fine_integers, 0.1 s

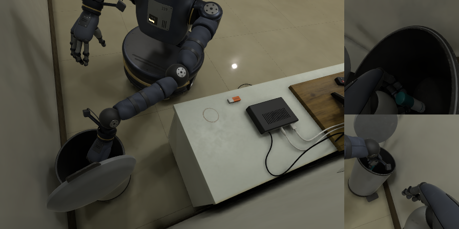R 487 -92 534, 0 0 -100, 100 0 0, 96, tips 15 -12 123, 21 106 124, 4 106 125, -13 107 122, -28 104 102. L 772 81 278, -2 6 -100, -100 8 2, 16, tips 15 -31 124, 21 -64 126, 4 -59 125, -12 -56 122, -27 -58 110. Camera 883 343 1050, -49 -10 -86, -41 90 13
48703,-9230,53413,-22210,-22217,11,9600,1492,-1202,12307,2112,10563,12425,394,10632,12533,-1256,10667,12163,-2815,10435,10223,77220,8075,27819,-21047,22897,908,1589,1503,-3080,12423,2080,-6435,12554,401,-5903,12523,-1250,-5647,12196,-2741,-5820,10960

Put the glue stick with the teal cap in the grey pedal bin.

48690,-9222,53431,-22212,-22213,8,9600,1492,-1200,12307,2112,10562,12425,393,10631,12533,-1256,10666,12164,-2815,10434,10224,77273,7759,25097,-20843,23077,906,90,1627,-4632,11926,2015,-5288,12186,435,-5434,12331,-1248,-5651,12194,-2741,-5883,10960
